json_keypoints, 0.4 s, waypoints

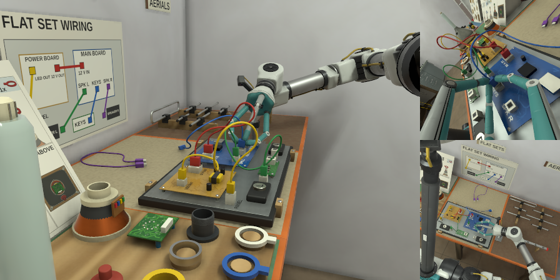R 500 -102 806, 3 90 -43, 31 -42 -85, 10, tips 0 -8 199, 16 9 200, -8 3 199. Base. Camera 315 671 1042, 32 -90 -29, -94 -34 1
{"arm": {"points": [495.7, -209.9, 858.5, 495.2, -95.5, 819.3, 504.5, -108.2, 793.6], "thumb": [0.0, -7.8, 199.3], "index": [15.7, 9.3, 199.8], "middle": [-8.1, 2.6, 199.3]}, "base": [0.0, 0.0, 0.000]}

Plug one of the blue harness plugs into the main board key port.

{"arm": {"points": [499.6, -212.3, 847.9, 501.1, -100.4, 803.4, 507.2, -109.0, 786.4], "thumb": [0.0, -3.1, 199.8], "index": [8.2, 4.3, 198.8], "middle": [0.5, 4.9, 199.5]}, "base": [-0.1, 0.0, 0.000]}
